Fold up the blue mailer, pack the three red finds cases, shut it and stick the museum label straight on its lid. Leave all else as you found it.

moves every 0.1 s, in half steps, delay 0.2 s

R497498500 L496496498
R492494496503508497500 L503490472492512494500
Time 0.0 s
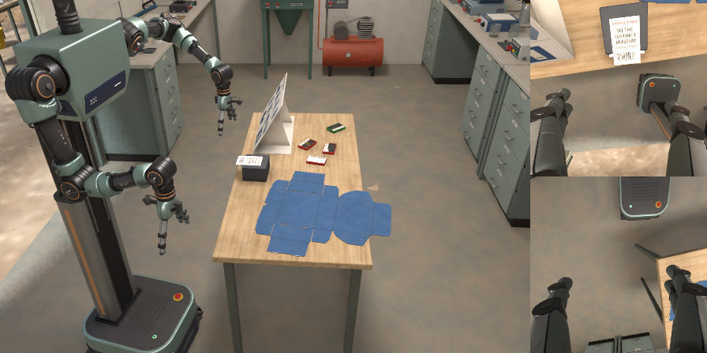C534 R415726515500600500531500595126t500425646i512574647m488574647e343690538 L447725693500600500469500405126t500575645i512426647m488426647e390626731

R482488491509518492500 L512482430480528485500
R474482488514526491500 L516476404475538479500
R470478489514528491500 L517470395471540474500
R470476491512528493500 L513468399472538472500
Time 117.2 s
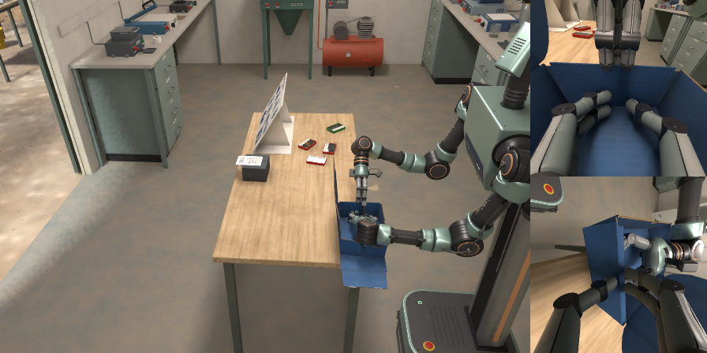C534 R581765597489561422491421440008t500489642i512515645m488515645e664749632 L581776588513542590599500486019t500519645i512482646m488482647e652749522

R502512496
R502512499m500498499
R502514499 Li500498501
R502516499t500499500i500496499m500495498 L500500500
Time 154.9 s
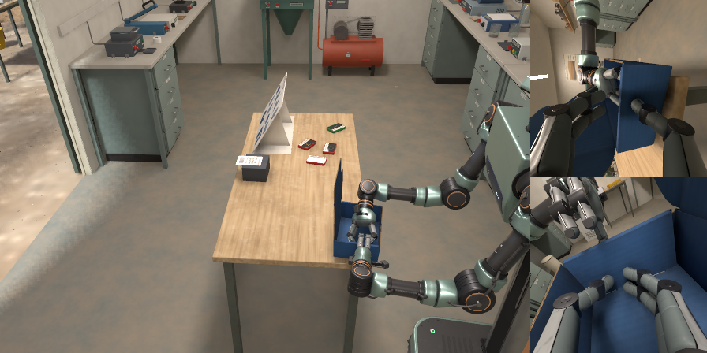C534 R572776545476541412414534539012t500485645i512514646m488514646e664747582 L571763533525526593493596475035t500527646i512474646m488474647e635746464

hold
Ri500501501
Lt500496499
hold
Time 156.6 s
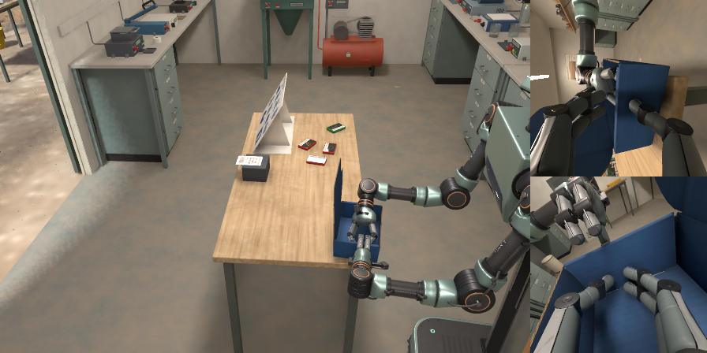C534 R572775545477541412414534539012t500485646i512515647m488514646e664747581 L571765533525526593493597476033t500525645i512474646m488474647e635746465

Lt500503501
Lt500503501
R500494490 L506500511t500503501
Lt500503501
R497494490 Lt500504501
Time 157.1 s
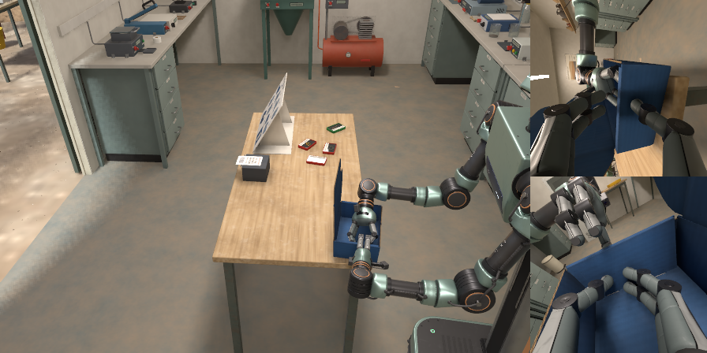C534 R572775545477541412414534539013t500484645i512514646m488514646e664747581 L571765534525525593493597476034t500526645i512474646m488474647e635746465

R497494490 L506502511
R498492488t500496502
Ri500501501
R498494488
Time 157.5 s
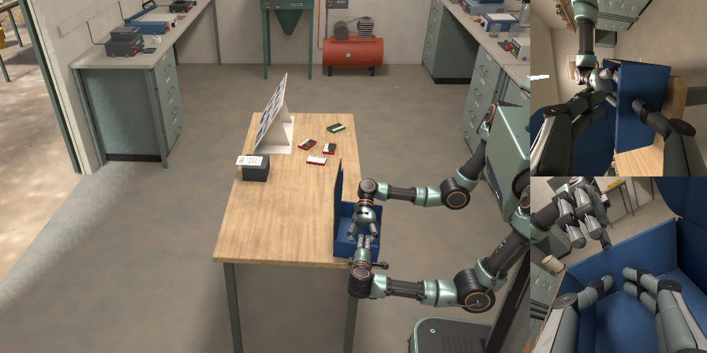C534 R572774544477541412414534539012t500484645i512513646m488514646e664747581 L571765534525526593493597476038t500529646i512474646m488474647e635746465

R498492488 L506500511t500500501
Rt500496503
Ri500501501
Lt500500501
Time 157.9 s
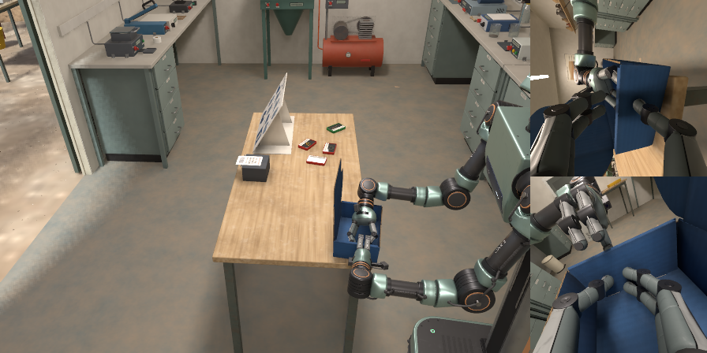C534 R572774544477541412414534539012t500485645i512514646m488514646e664747581 L571765534525526593493597475037t500529646i512474646m488474647e635746465

Rt500495502 Lt500499501
L506498511
R499496496 L505498506
R500498500 L505496503
R501504502 Lt500499500
R503508500t500496501 L505498503t500498500
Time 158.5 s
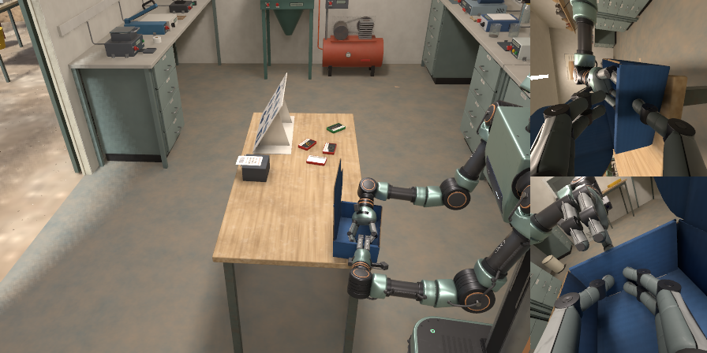C534 R572774544477541412414534538013t500484646i512514647m488514646e664747581 L571765533525525593493597476037t500528646i512474646m488474647e635746464

R503512500i500500499 Lt500498499
R502512499t500498500 Lt500497499
R502506496 L505498506
R501500492t500500499
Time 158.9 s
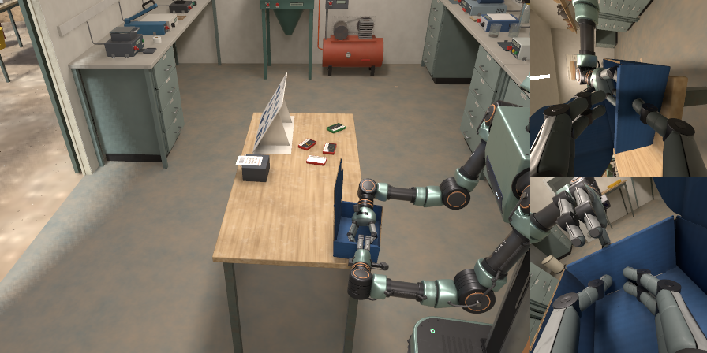C534 R572776545476541412414534539015t500482647i512514647m488514646e664747582 L571765533525525594493597476037t500528646i512474646m488474647e635746464

R500500490 L505496509
R498498488t500501500 L506496511t500497499
R497498487 L506496513
R496498485 L507496515
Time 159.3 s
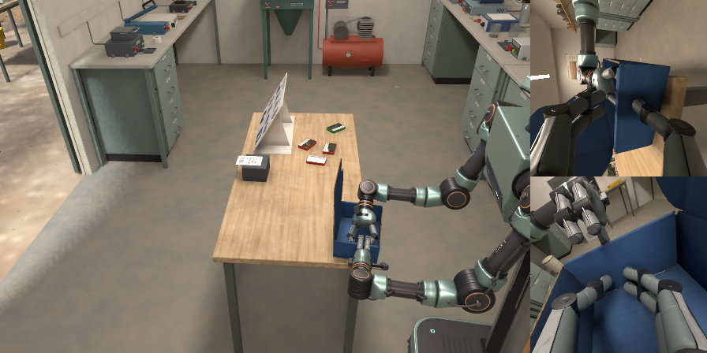C534 R572776544477541412414534538014t500483645i512514646m488514646e664747581 L571765533525525593493597476037t500528646i512474646m488474647e635746465

R496498483 L508496516t500496500
R496498483t500501501i500499500 L510498518
R496498483 Lt500495500
Ri500498501 Lt500495500
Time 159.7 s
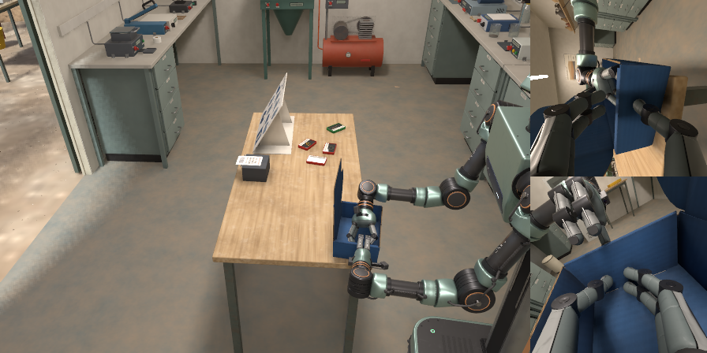C534 R572776543477541412414534538014t500484645i512515646m488514646e664747581 L571765534525526593492596475037t500529645i512474646m488474647e635746465

L508496516t500495500
Lt500495500
Rt500501501i500498500
Lt500494501
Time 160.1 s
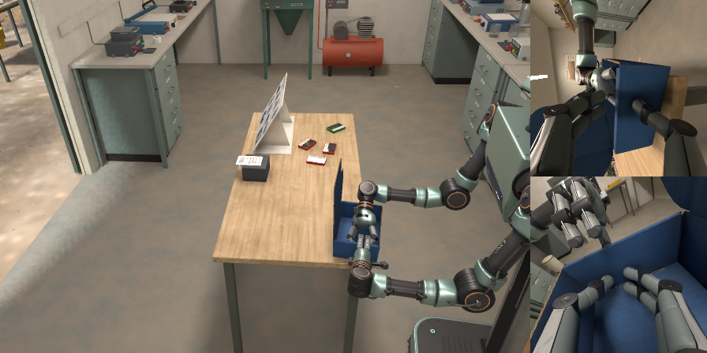C534 R572776543477541412414534538013t500484645i512515647m488514646e664747580 L571765534525526593492596475037t500528645i512474646m488474647e635746465

R498498491 L507498512
R498498494 L508500509
R499498496i500497500 L506504508t500494500
L508506509
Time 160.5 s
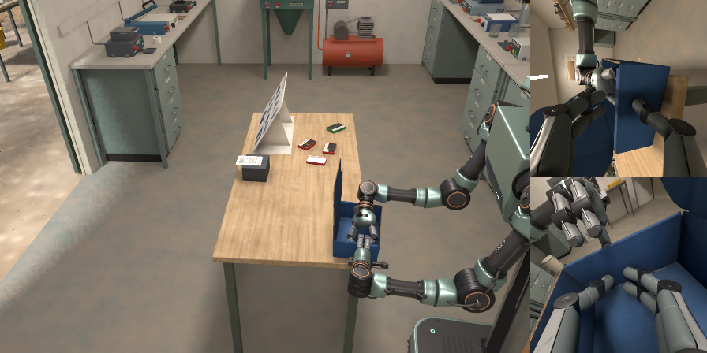C534 R572776543477541412414534538012t500485646i512514647m488514646e664747580 L571765534525526593492597475036t500527646i512474646m488474647e635746465

L508508509t500496499
Ri500499499 L508510509t500498499
L508510509t500501500
L508510509t500503501
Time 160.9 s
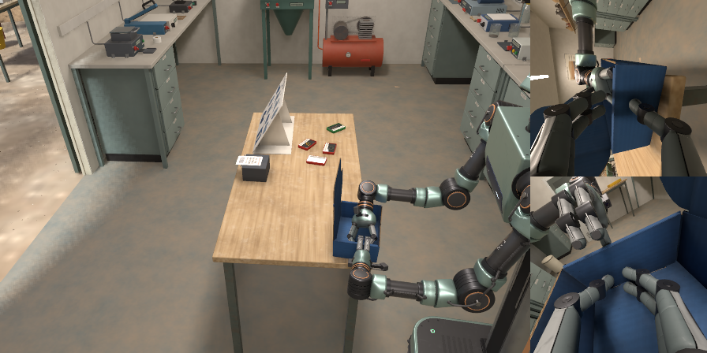C534 R572776543477541412414534538012t500485646i512513647m488514646e664747581 L571767534525525593492597476030t500522645i512474646m488474647e634746465

Ri500501500 L508512509t500506502
Ri500502500 L508514509t500508503
Rt500499500 L505514509t500510503
L505514509t500512503
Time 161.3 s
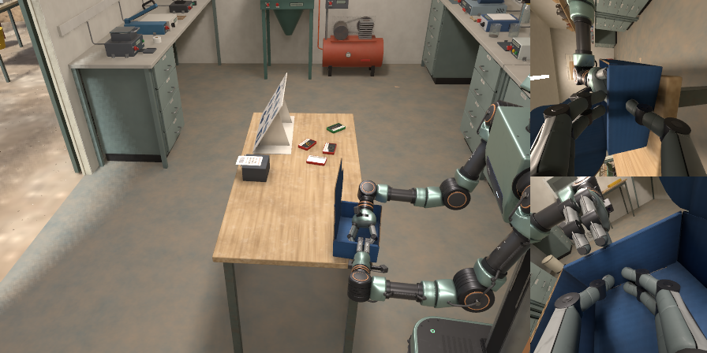C534 R572776543477541412414534538010t500486646i512513646m488514646e664747580 L571769534525525594493597476028t500519643i512474647m488474647e634746465

L506512511t500511503
Lt500510502i500504499
Rt500498501 Li500505500m500505500
Ri500500501 Lt500497499i500504499m500504499
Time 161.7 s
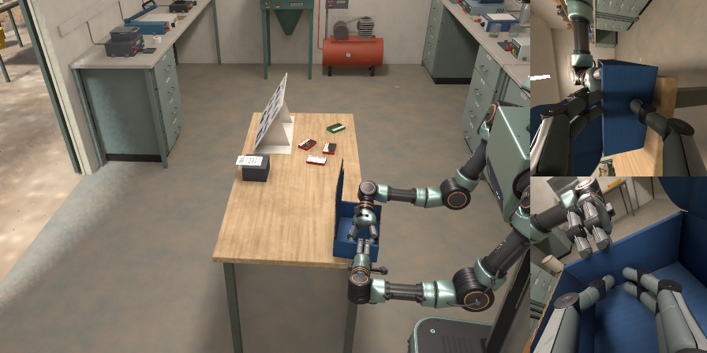C534 R572776543477541412414534538011t500486645i512514646m488514646e664747580 L571770534525524594493597477040t500527646i512470647m488470647e634746466

Lt500491498i500505499m500506499
Rt500498501 L506508508
R499498496 L505512506m500506499
R499500496t500498501i500501500 L505514506
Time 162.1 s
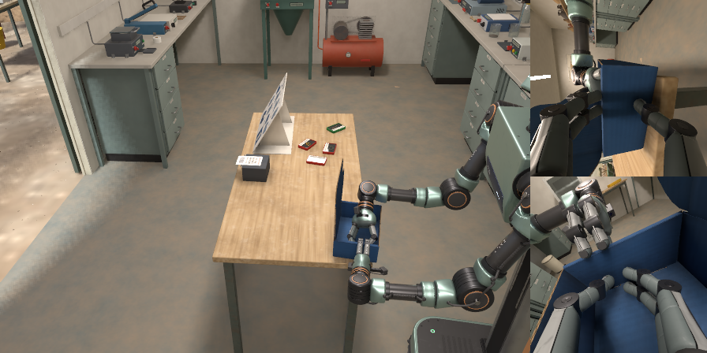C534 R572776543477541412414534538011t500485645i512513647m488514646e664747580 L571771534525524594493597477041t500527645i512469646m488469647e634746466

L505516506
R499500496 L505516506
R497502497 L505518506
L505518506
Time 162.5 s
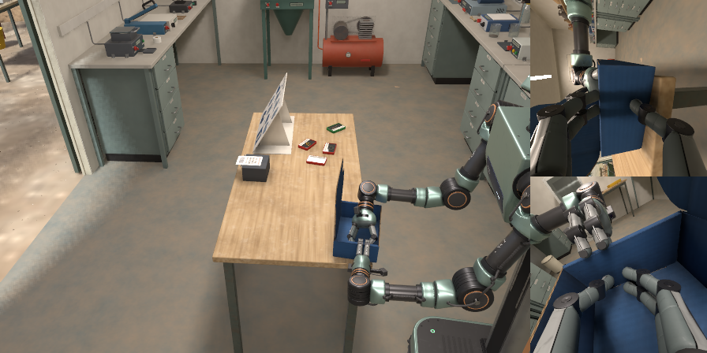C534 R572776543476541412414534539011t500485645i512514646m488514646e664747581 L571772534525523594493597478041t500523644i512466647m488466647e633746466

hold
Lt500498500i500513499m500513499
hold
Lt500496499i500515498m500515498
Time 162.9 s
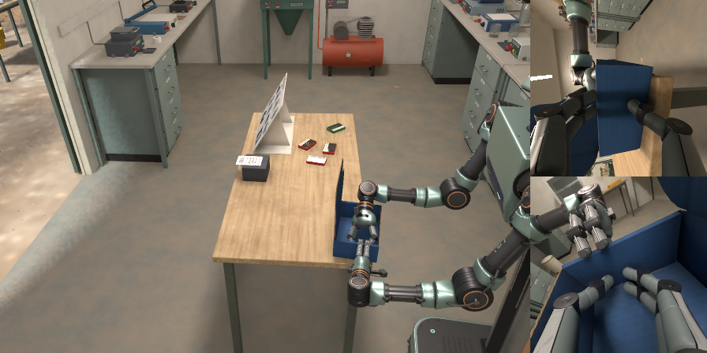C534 R572776543477541412414534538012t500485645i512514646m488514646e663747581 L571773534525523594493597478041t500521644i512463647m488464647e633745466

R499500496 Lt500496499
L505514506t500495499i500516498m500516498
L505518506t500495499i500517498m500517498
R500500497 L505520506
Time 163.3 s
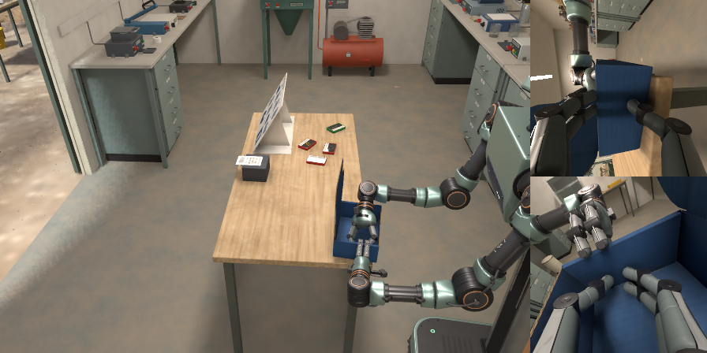C534 R572776543477541412414534538012t500485645i512514646m488514646e663747581 L571773534525523594493597479040t500520644i512463647m488463647e633745466

L505522506
R499502498 L505522506
L505524506m500518497
R500500503 L505518506492500499500
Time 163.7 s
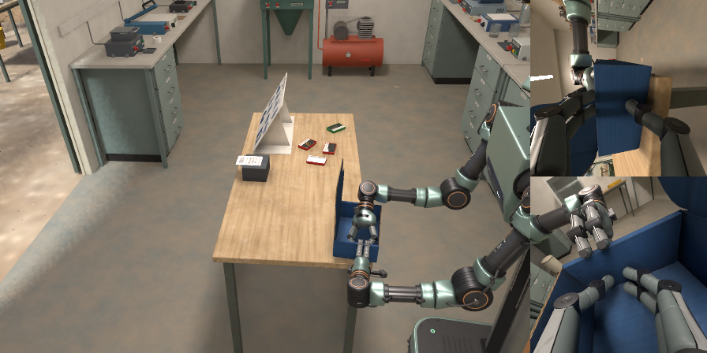C534 R572776543476541412414534539012t500485645i512514647m488514646e664747581 L571773534525522594493598479039t500518643i512462647m488462647e633745466

R501496507 L504508505487500500500
R503488513 L504498505486500501500
R505480519t500501500 L504492505486500501500
R507474518 L503488503486500501500
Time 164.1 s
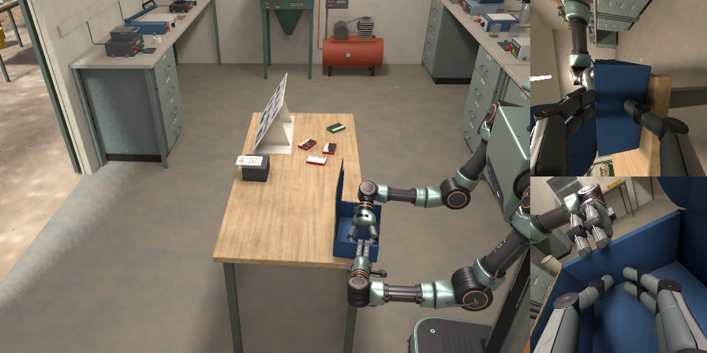C534 R572776544476541412414534539013t500484646i512514647m488514646e664747581 L571772534525525593492597476035t500516643i512464647m488464647e633746466

R505478512t500501499 L503490503488500502500t500512503i500507500m500507500
Lt500515503i500505500m500505500
R501496502 L503502500t500516503m500503501
L503498500500500500500t500505501i500504500
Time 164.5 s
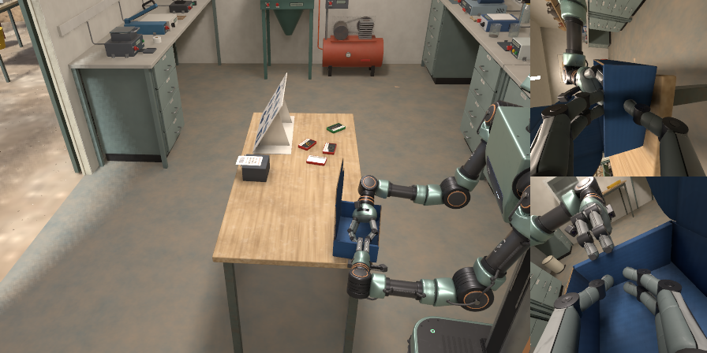C534 R573772547476541412414534539012t500485646i512514647m488514646e665748583 L571770534525532592491595470030t500520644i512473646m488473646e634746466

Lt500499500
Lm500503500
hold
hold
